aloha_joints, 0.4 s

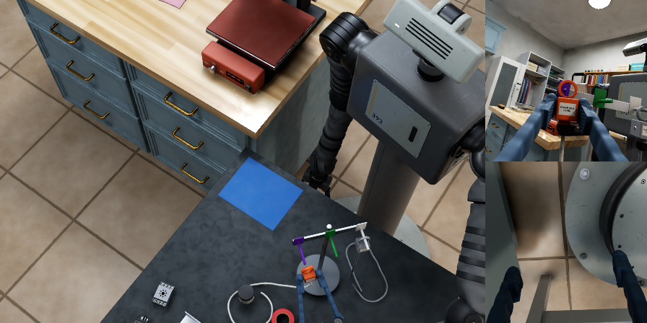R joints -17 5 -11 36 0 -13 0, 63 -254 284, 12 0 -99, -32 95 -4, 124. L joints 58 36 -69 62 -39 122 -136, 521 136 1097, -40 -80 45, -88 48 7, 27. Camera 920 420 2517, -30 -38 -87, -75 66 -3
[1.013, 0.632, -1.198, 1.076, -0.688, 2.126, -2.368, 0.21, -0.300, 0.080, -0.200, 0.620, 0.000, -0.219, 0.000, 1.00]

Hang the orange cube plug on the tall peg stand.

[1.005, 0.632, -1.197, 1.102, -0.670, 2.089, -2.354, 0.00, -0.300, 0.080, -0.200, 0.620, 0.000, -0.220, 0.000, 1.00]
